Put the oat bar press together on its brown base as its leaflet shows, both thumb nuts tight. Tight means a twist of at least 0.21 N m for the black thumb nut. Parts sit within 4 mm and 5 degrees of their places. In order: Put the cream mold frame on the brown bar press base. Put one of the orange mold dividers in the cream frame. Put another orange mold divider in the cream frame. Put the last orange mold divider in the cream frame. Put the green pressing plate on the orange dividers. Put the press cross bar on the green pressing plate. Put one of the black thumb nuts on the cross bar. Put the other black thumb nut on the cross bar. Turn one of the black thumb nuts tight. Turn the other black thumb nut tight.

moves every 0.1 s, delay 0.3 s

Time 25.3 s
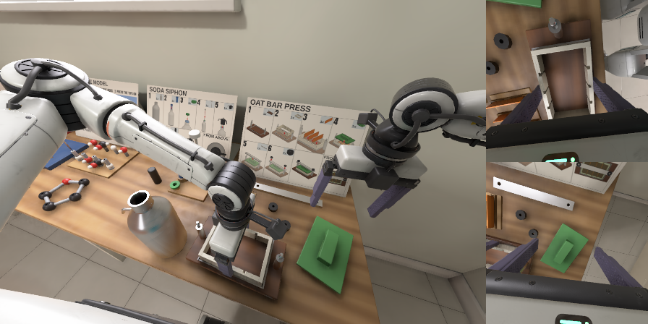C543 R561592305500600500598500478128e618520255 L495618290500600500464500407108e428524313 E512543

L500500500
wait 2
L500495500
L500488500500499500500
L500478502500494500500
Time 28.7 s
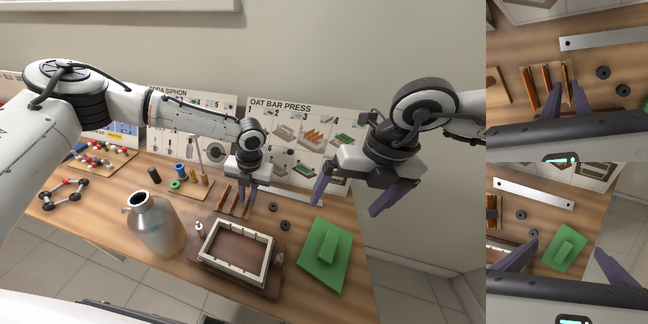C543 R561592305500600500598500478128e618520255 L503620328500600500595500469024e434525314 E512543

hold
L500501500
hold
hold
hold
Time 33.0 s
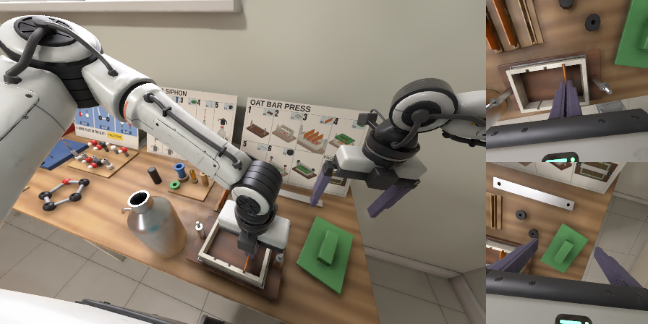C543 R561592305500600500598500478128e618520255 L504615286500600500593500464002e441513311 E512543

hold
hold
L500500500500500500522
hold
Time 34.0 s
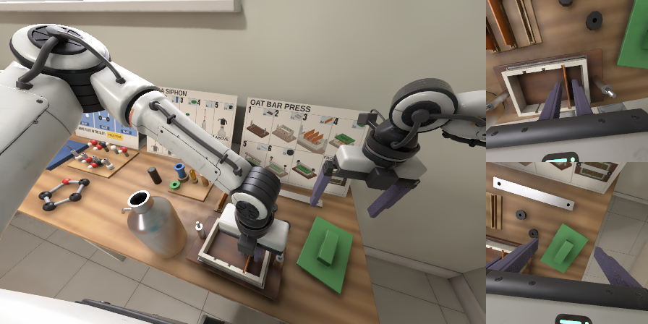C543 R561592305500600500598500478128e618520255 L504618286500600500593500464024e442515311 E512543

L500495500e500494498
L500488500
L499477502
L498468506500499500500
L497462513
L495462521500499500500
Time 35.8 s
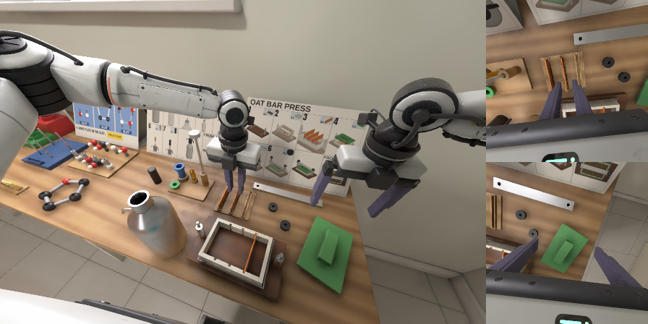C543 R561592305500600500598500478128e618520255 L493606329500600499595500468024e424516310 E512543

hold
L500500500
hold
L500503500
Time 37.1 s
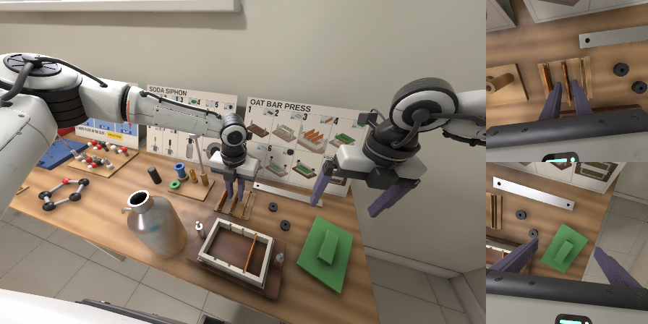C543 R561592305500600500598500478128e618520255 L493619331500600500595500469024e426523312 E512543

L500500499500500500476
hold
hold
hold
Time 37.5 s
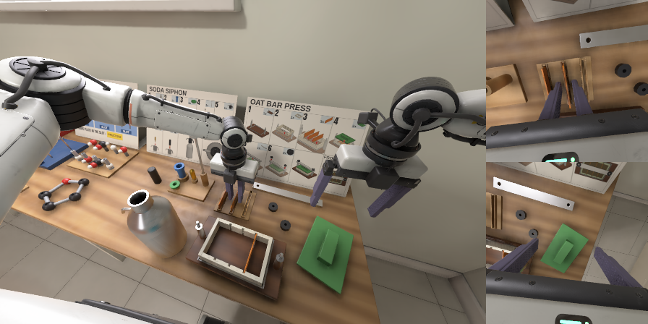C543 R561592305500600500598500478128e618520255 L493620331500600500595500469024e426524313 E512543

hold
hold
hold
hold
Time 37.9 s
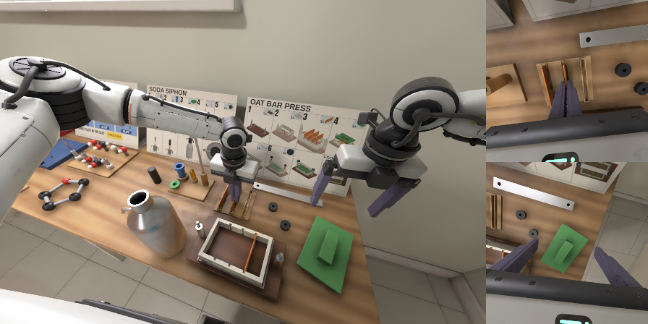C543 R561592305500600500598500478128e618520255 L493620331500600500595500469002e426524312 E512543

L500495500
L500489500
L500478498
L500468495
L501459490e494477493
L501455485500501500500e494474491
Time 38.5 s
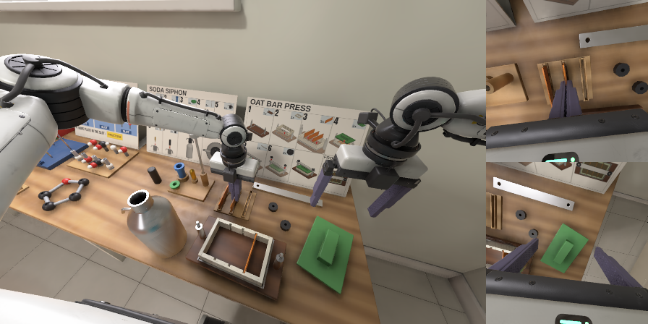C543 R561592305500600500598500478128e618520255 L493618331500600500595500469002e426523312 E512543

L501459478
L501468470
L502481460499501501500
L503492453499502500500
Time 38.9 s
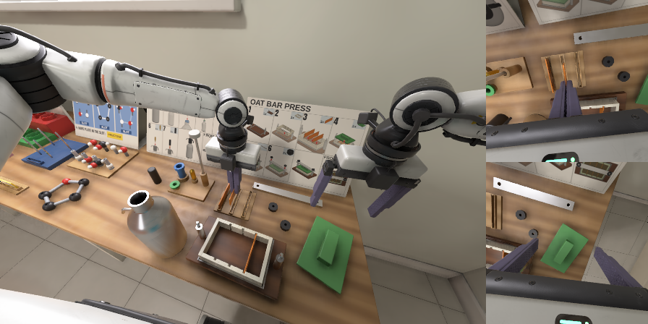C543 R561592305500600500598500478128e618520255 L493601327500600501595500468002e422513309 E512543

L503501451e504489496
L502509453499501500500
L502520461
L502528471499501500500
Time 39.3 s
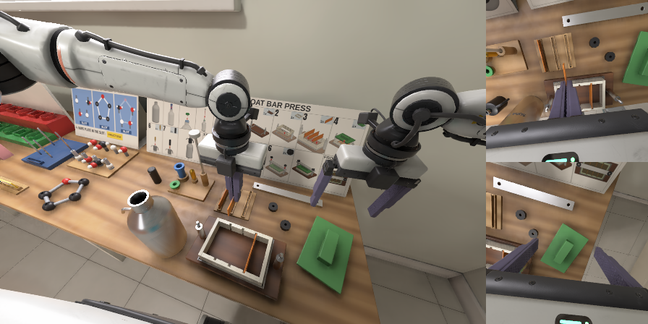C543 R561592305500600500598500478128e618520255 L494591310500600501594500466002e421507306 E512543

L501526481
L501518489
L500509496500501500500
L500503499500501500500
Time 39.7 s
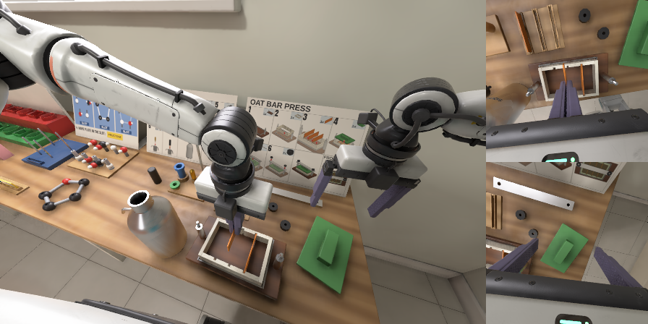C543 R561592305500600500598500478128e618520255 L495599293500600500594501465002e426506307 E512543

hold
L500500500
hold
L500504500503500499500
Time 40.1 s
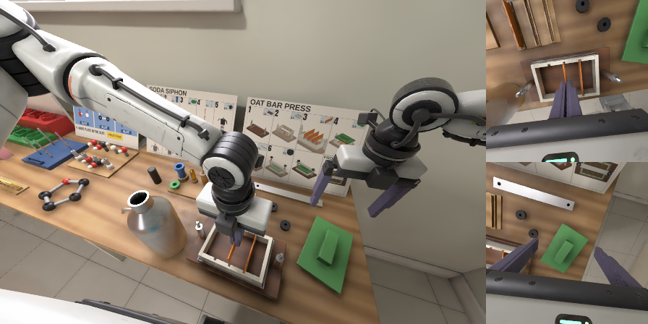C543 R561592305500600500598500478128e618520255 L495604290500600500593500464002e428508308 E512543

L500508500505500498500
L500508500505500498500
L499507500504500498500e504497499
L500506499
L500505499
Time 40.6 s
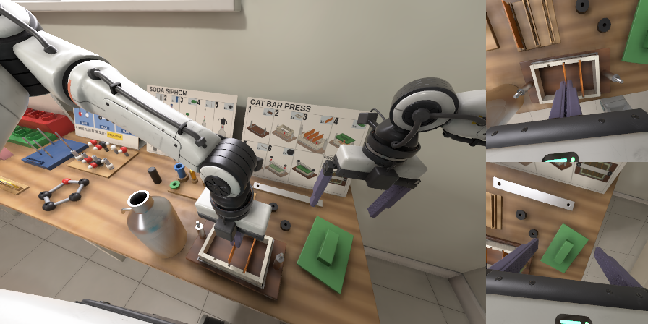C543 R561592305500600500598500478128e618520255 L495606290501600504593500464002e429508308 E512543

L500504499
L500504499
L500504499498500501500
L500504500495500502500
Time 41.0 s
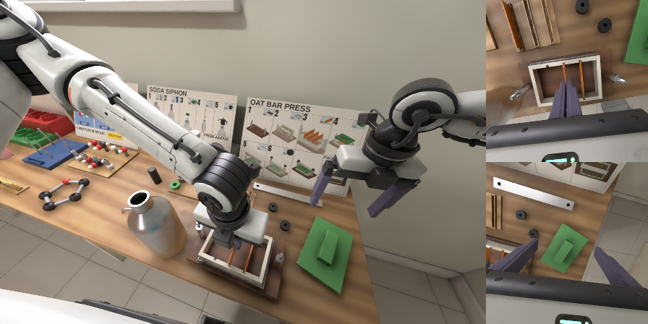C543 R561592305500600500598500478128e618520255 L495609289503600507593500464002e430508308 E512543

L500507501495500502500
L500510501496500501500
L500511501
L500511501
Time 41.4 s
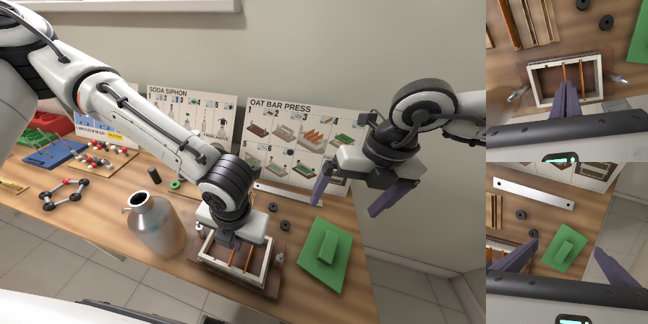C543 R561592305500600500598500478128e618520255 L495611289501600504593500464002e430510309 E512543

L500510500
L500508500
L500504500
hold
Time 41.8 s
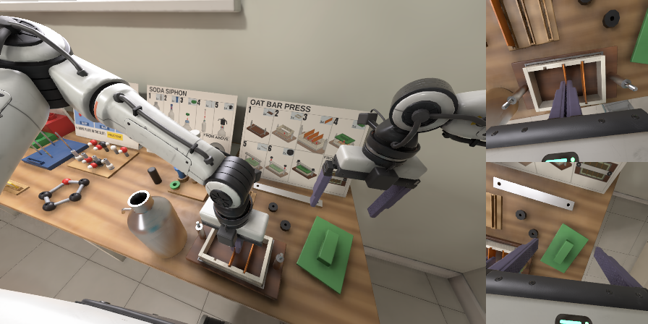C543 R561592305500600500598500478128e618520255 L495616290500600500593500464002e431514311 E512543

hold
L500501500500500500522
hold
hold
hold
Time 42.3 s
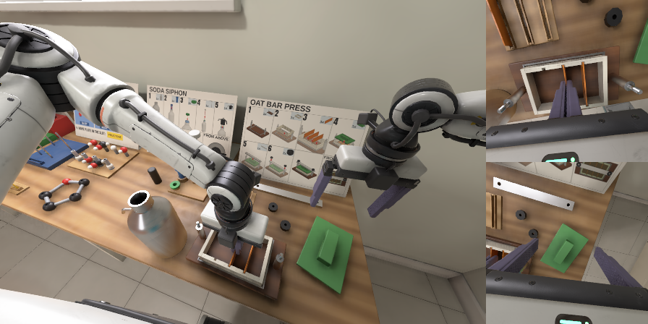C543 R561592305500600500598500478128e618520255 L495617290500600500593500464002e431515311 E512543

hold
hold
hold
hold
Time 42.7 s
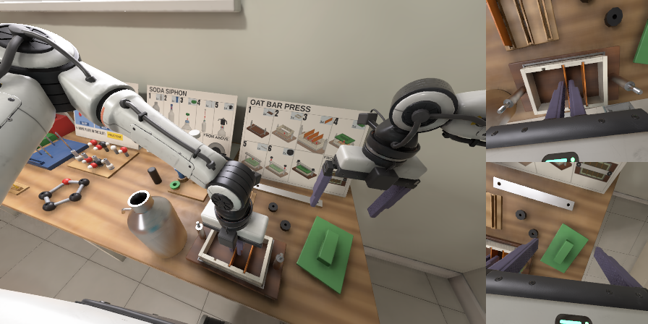C543 R561592305500600500598500478128e618520255 L495618290500600500593500464021e431515311 E512543

L500495500
L500488501
L499479502
L499470505e490482492
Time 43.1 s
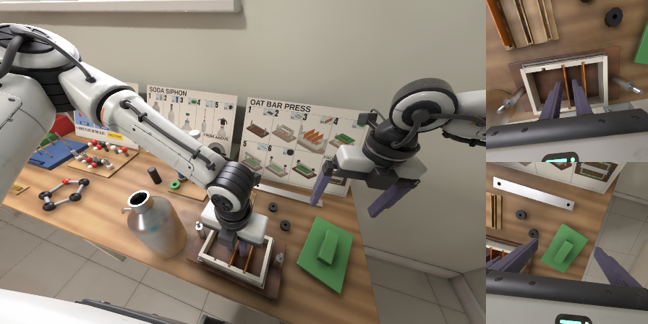C543 R561592305500600500598500478128e618520255 L495618289500600500593500464024e432515311 E512543

L498464511
L496462517500499501500
L493470527500498501500
L491480537
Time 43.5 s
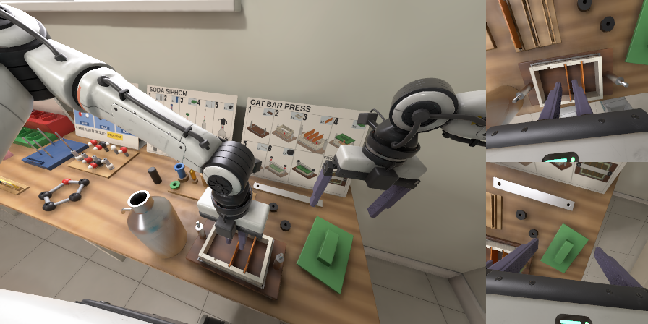C543 R561592305500600500598500478128e618520255 L494607291501600500593500464024e428510309 E512543

L489491545500499500500
L489499548500499500500e488508500
L489508546500498500500e494510502
L490515542e498512504
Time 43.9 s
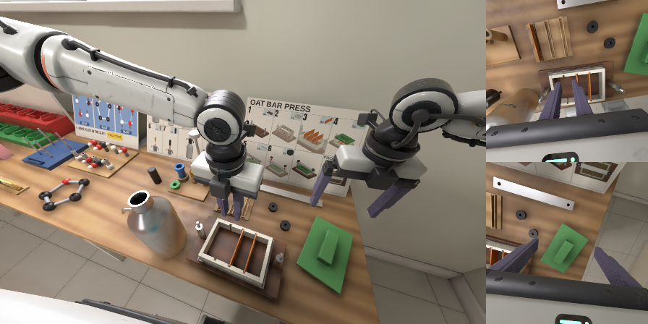C543 R561592305500600500598500478128e618520255 L491595305500600500594500466024e420507306 E512543

L492525533501499500500
L494531524501499500500
L496528516
L498519509501499500500
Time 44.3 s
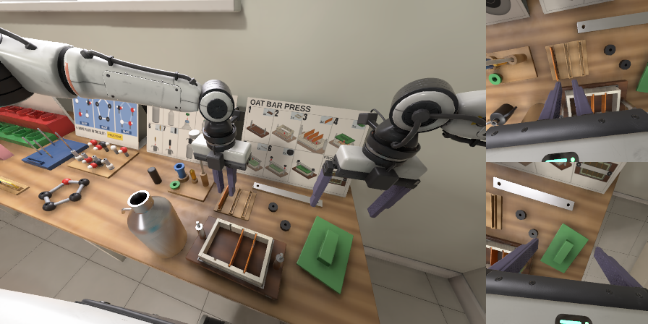C543 R561592305500600500598500478128e618520255 L487599324500600499595499468024e416511307 E512543

L499509504
L500503501
hold
hold
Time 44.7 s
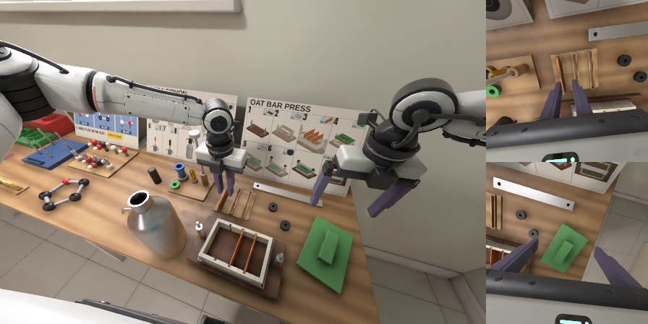C543 R561592305500600500598500478128e618520255 L485610330500600499595500469024e417518309 E512543

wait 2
L498501503
L496504506
L495510508
L495514509
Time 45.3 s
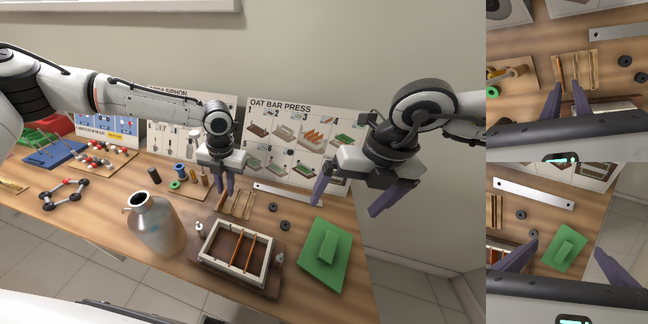C543 R561592305500600500598500478128e618520255 L485610330500600500595500469024e417518309 E512543

L497516506
L499517502e504505502
L500514501
L500509500
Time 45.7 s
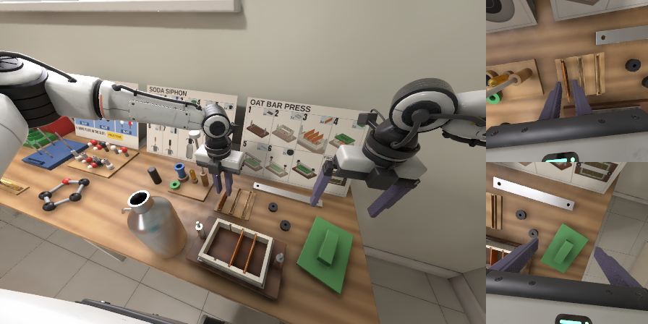C543 R561592305500600500598500478128e618520255 L483615334500600500595500469024e417521310 E512543

L500504500
hold
L500500500
L500500500500500500476
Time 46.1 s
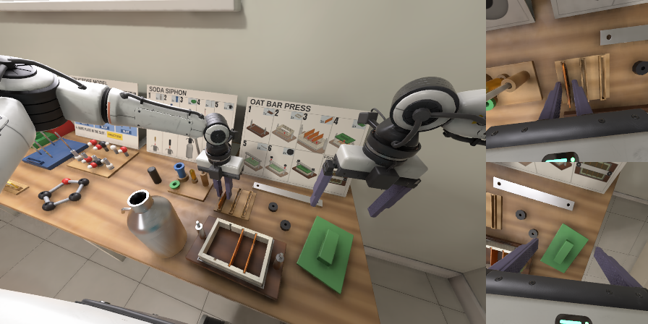C543 R561592305500600500598500478128e618520255 L483620334500600500595500469024e418523310 E512543

hold
L500501500
hold
hold
hold
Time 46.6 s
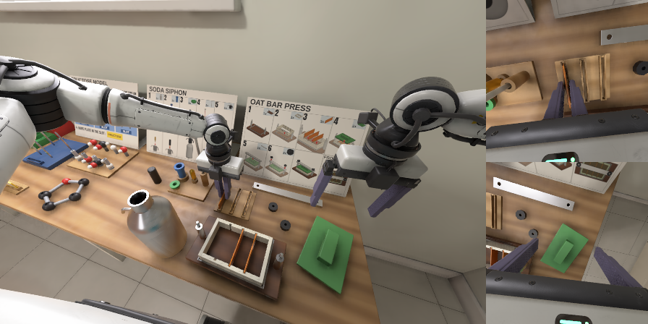C543 R561592305500600500598500478128e618520255 L483620334500600500595500469004e418523311 E512543

L500496500
L500489499
L501479495
L501472489
L502466479500501501500
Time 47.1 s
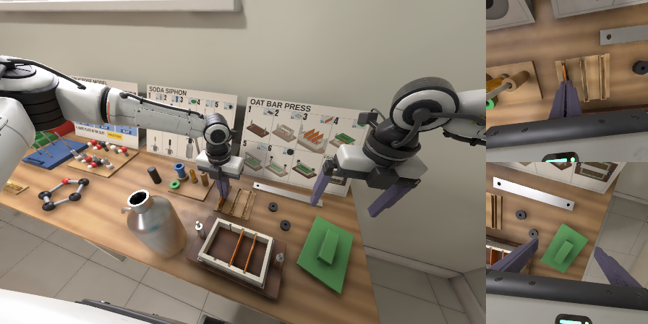C543 R561592305500600500598500478128e618520255 L483619334500600500595500469002e418523310 E512543

L503463471500502501500e493477491
L503465464e494476490
L503471459499501500500e494481491
L503483455499502500500e497486493
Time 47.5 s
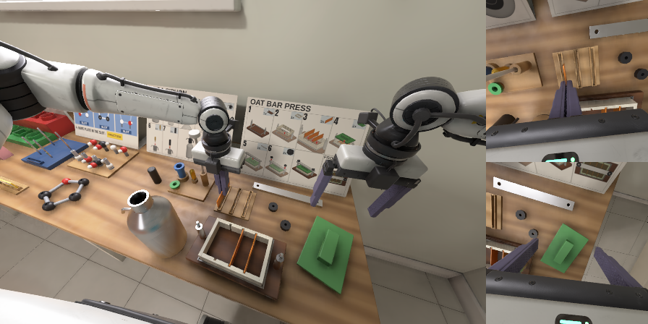C543 R561592305500600500598500478128e618520255 L484606327500600501595500468002e415517308 E512543

L503496454499502500500e502490496
L503511457
L503521462499501500500
L502521473
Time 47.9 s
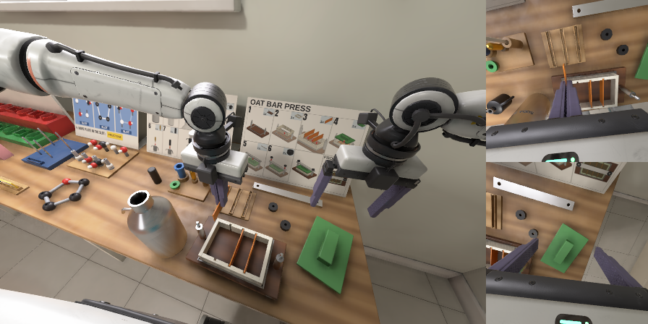C543 R561592305500600500598500478128e618520255 L485595309500600501594500466002e412508304 E512543

L502515484499501500500
L501508492
hold
hold
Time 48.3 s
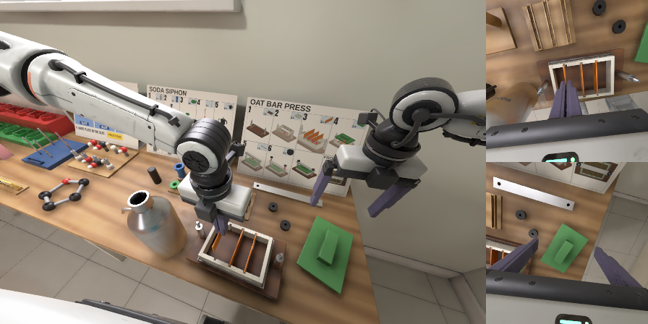C543 R561592305500600500598500478128e618520255 L486603294500600500593501464002e416508305 E512543

hold
L499504500503500499500
L499507499505500498500
L500508499505500498500
L501507499504500498500
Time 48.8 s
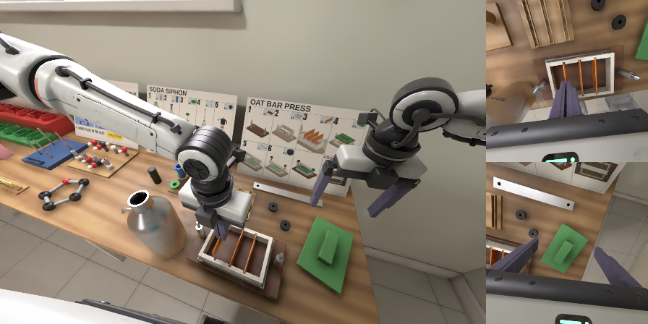C543 R561592305500600500598500478128e618520255 L486604293500600500593500464002e417509306 E512543

L500506500
L500505500
L500504499
L499504499
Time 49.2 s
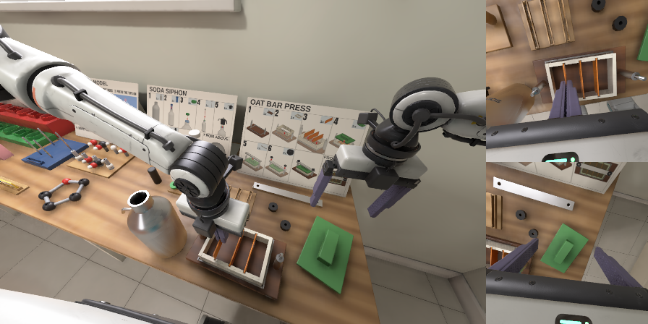C543 R561592305500600500598500478128e618520255 L486608293503600507593500464002e418509306 E512543

L500504499498500501500e502500501
L500505500495500502500e503502502
L500507501495500502500
L500510501496500501500
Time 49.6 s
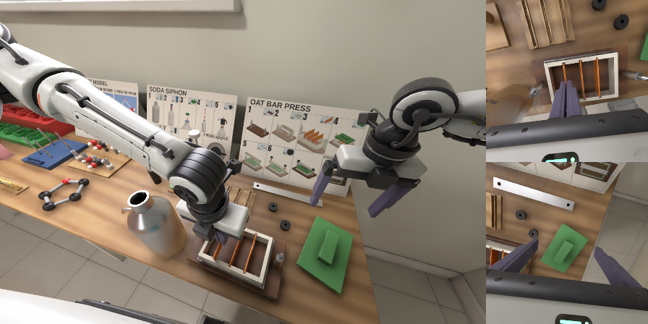C543 R561592305500600500598500478128e618520255 L486610293503600507593500464002e418511307 E512543

L500511500
L500511500
L500510500
L501507500
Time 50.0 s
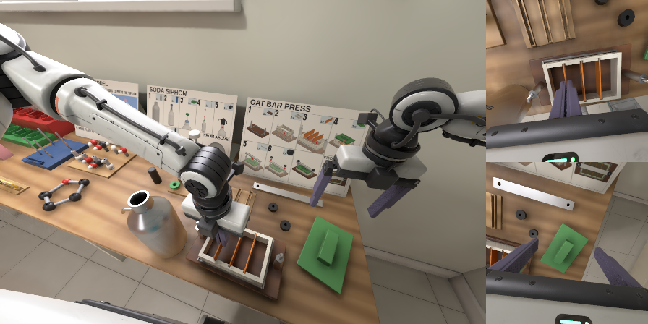C543 R561592305500600500598500478128e618520255 L486613293500600501593500464002e420513308 E512543

L500504500
hold
hold
L500501500500500500522
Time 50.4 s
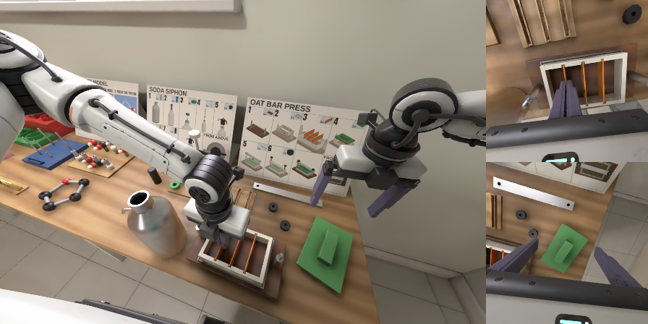C543 R561592305500600500598500478128e618520255 L486617293500600500593500464002e421515309 E512543

hold
hold
hold
hold
hold
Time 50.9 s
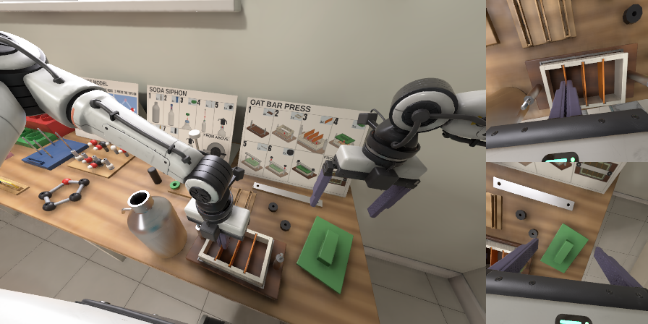C543 R561592305500600500598500478128e618520255 L486617293500600500593500464002e421516309 E512543

hold
hold
R498502494500503500460 L500495501
R497505487500507500460 L500489501
R495511480500512500460 L500481502
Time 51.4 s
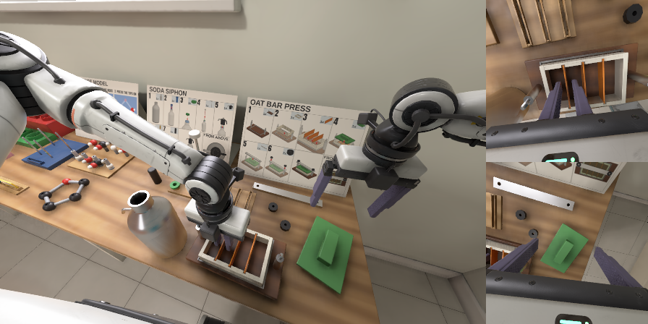C543 R561592305500600500598500478128e618520255 L486618293500600500593500464024e421516310 E512543

R493519475500517500500 L500472504
R494526476500519500500 L501465509e492481490
R495530481499518500460 L502462515
R497525488499514501474 L502466524
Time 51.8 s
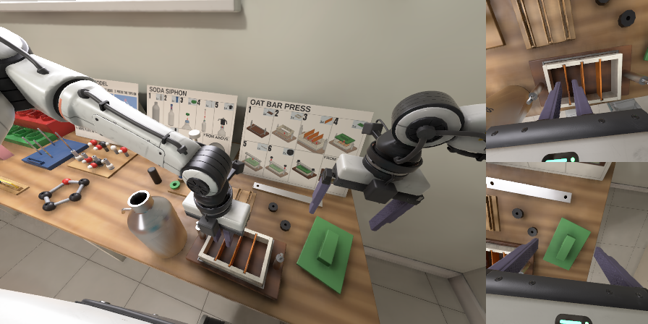C543 R560596298500600500594500465120e619520253 L486611294501600500593500464024e419513308 E512543

R498517493500509501500e500504500 L502472532
R499508497500504500500 L504479540
R500502499500501500500 L504485545
L504489548e509502504
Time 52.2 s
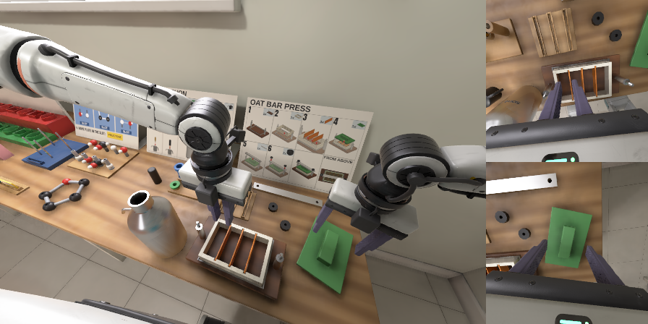C543 R558607291500600500582500443088e621525253 L487596302501600500593499464024e414507304 E512543

L504489549e512502505
R500500500 L504488549e514501505
L504488549
L504489549
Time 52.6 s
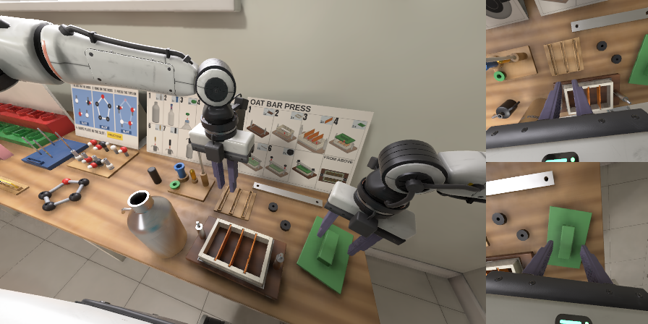C543 R558608290500600500581500441062e621525252 L488589322500600499593499464024e416507305 E512543

L504489548
L504489545
L504490541
L503493531
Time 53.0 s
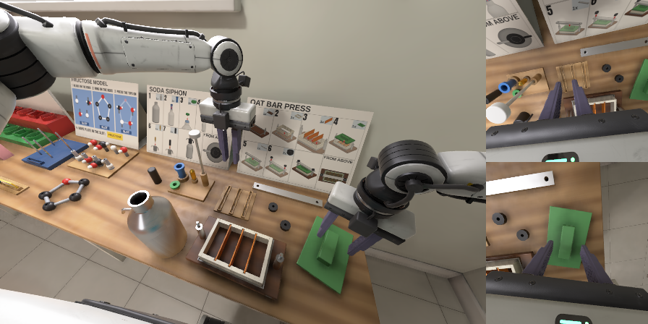C543 R558608290500600500581500441062e621525252 L490583344500600499593499464024e423509308 E512543

L502496520e516500501
L501498510
hold
hold
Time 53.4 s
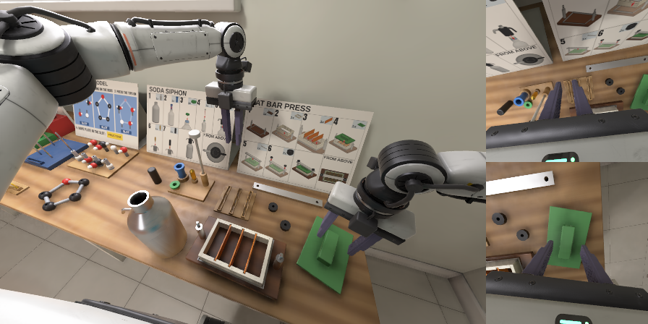C543 R558608290500600500581500441062e621525252 L492580359501600499593499464024e434513310 E512543

hold
R500504500
R499508500
R499514501
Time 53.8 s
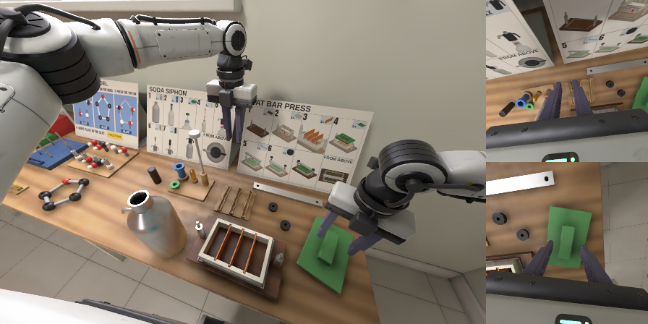C543 R558608290500600500581500441062e621525252 L492579361500600500593500464024e436512310 E512543

R499518501
R499519500
R500517500
R500513500
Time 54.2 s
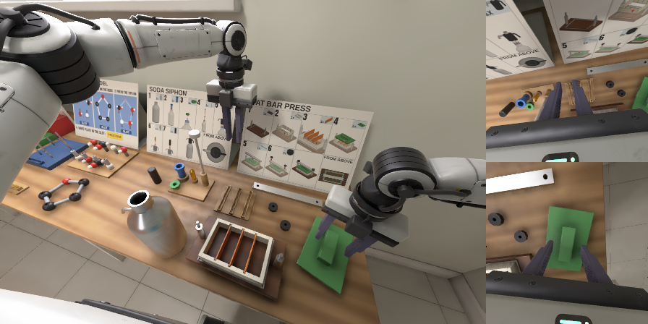C543 R557613291500600500581500441062e620526253 L492579361500600500593500464024e436512310 E512543

R500508500
R500504500
hold
hold
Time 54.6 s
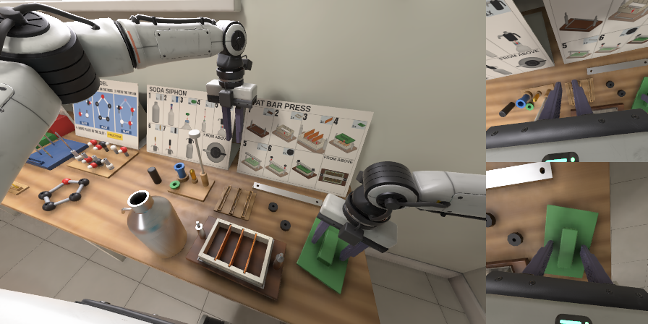C543 R557619291500600500581500441062e620530255 L492579361500600500593500464024e436512310 E512543

R500500500500500500460
R500500500500501500460
R500500500500501500460
hold
R500500500500499500464
